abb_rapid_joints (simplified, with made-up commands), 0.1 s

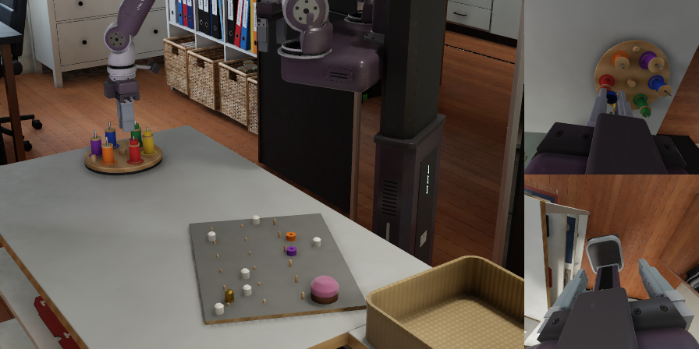R joints -14 5 30 121 0 24 14, 328 -123 217, 0 0 -100, 0 -100 0, 94. L joints 30 42 27 79 -1 32 27, 441 413 116, 0 0 -100, 84 -55 -1, 19. Torso joints 803. Base. Camera -808 1871 789, 47 -79 -39, -86 -50 -1
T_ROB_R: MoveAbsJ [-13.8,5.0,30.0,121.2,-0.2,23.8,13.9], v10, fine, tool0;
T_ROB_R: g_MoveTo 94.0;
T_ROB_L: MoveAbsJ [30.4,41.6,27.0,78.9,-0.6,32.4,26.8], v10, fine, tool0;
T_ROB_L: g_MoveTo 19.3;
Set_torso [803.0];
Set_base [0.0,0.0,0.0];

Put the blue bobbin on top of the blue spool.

T_ROB_R: MoveAbsJ [-13.7,5.0,30.0,121.2,-0.1,23.8,13.8], v10, fine, tool0;
T_ROB_L: MoveAbsJ [25.1,47.1,23.2,71.7,0.4,38.1,23.0], v300, fine, tool0;
T_ROB_L: g_MoveTo 0.3;
Set_base [0.0,0.1,0.0];
